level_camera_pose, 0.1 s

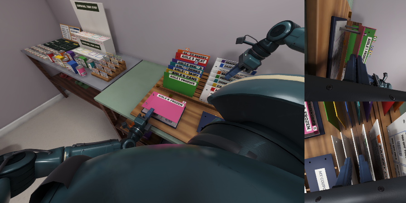R 384 309 444, -30 94 17, 50 1 86, 16. L -3 451 328, 50 0 87, 1 -100 0, 2. Base. Head -35 49. Camera 514, 0 75 66, 100 0 0
R596577361470594517550501586016 L499613332550500587501400500002 B500500500 E500500

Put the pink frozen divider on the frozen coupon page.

R596578361 L499613332550500587500400500000
